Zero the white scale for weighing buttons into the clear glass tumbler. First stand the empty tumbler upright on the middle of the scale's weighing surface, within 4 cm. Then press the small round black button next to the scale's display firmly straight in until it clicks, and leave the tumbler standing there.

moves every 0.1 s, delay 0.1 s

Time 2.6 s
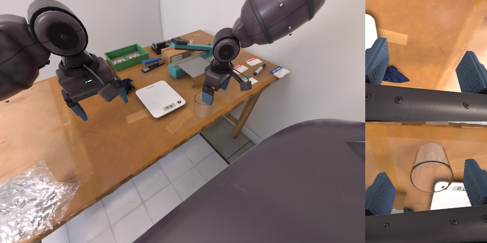C551 R530591361500600502435502424094e590485340 L447567323500600500419500441094e383529265

R513492509502503499500e514500493
R514492509503503499500e516500492
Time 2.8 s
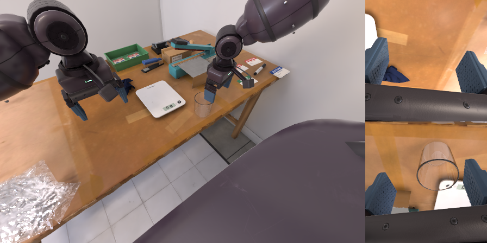C551 R533589362501600504434504425094e593485339 L447567322500600500419500441094e383529265

R515492509503503499500e516501492
R515492509502504499500e516503492
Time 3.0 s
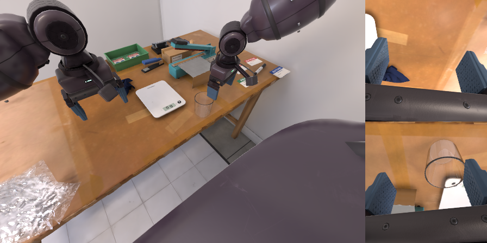C551 R535588364502600505432505427094e596485337 L447567323500600500419500441094e383529265

R515493509502504500500e518504491
R514494508502504500500e518507492
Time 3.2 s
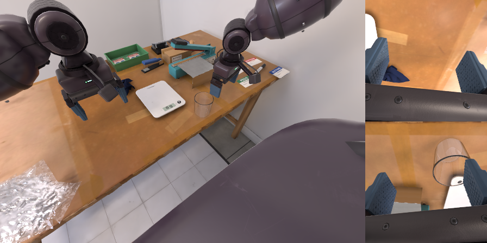C551 R538586366503600507430507429094e599486336 L447567323500600500419500441094e383529265

R513495506502504500500e518509492
R512496505501504500500e517510493
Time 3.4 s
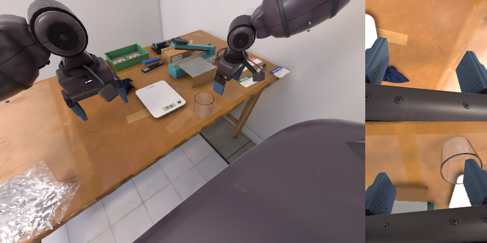C551 R541585367503600508428507431094e603487333 L447567323500600500419500441094e383529265

R511499504500503500500e516513494
R509501504500503500500e515515495
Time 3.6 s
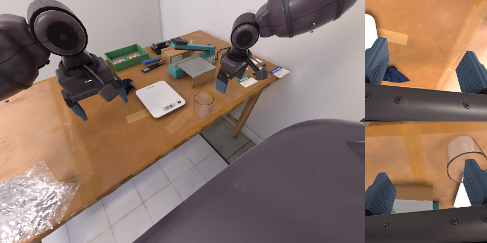C551 R544584369503600509426508433094e607490332 L447567323500600500419500441094e383529265

R507502502500502501500e514516496
R504503500500502501500e513518498
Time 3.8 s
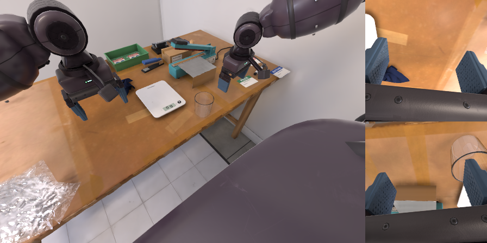C551 R546584369503600509425508434094e610493331 L447567323500600500419500441094e383529265

R502504500499501501500e511520499
R499506499498500501500e509522501
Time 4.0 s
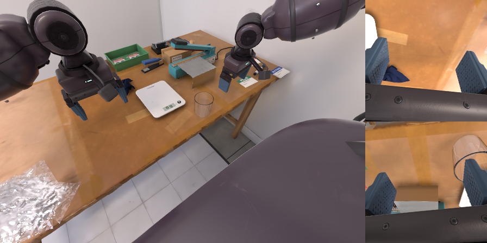C551 R546585370502600509424507435094e613496331 L447567323500600500419500441094e383529265

R495506499e507522504
R492507497498499501500e504523505
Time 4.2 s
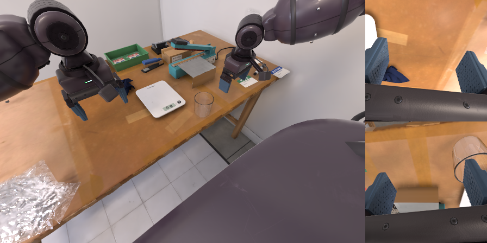C551 R547586369501600507424506435094e615500330 L447567322500600500419500441094e383529265

R489506497498499501500e502524507
R488509496497498501500e500525508
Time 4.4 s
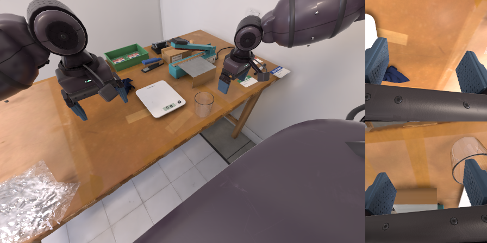C551 R545587369500600506424505435094e616504331 L447567322500600500419500441094e383529265

R487507497498497501500e497521508
R486507496498497500500e497520509
